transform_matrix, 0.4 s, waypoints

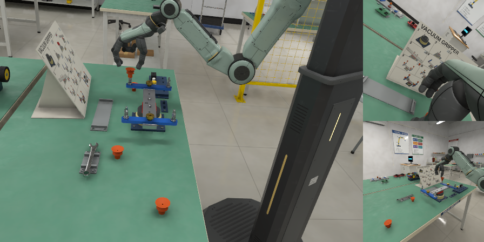R 435 459 1008, 7 3 -100, 63 77 7, 54, tips 19 20 149, 31 93 150, 8 93 149, -14 49 80. Base. Camera -626 1004 1432, 69 -54 -48, -56 -82 11
matrix: -0.770 0.634 0.069 0.435 0.637 0.770 0.030 0.459 -0.034 0.067 -0.997 1.008; gripper: 0.054; thumb: 0.019 0.020 0.149; index: 0.031 0.093 0.150; middle: 0.008 0.093 0.149; ring: -0.014 0.049 0.080
base: 0.000 0.000 0.000

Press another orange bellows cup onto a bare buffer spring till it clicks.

matrix: -0.929 0.369 0.041 0.316 0.370 0.928 0.048 0.540 -0.021 0.060 -0.998 1.009; index: 0.030 0.092 0.150; middle: 0.008 0.092 0.149; ring: -0.014 0.048 0.079
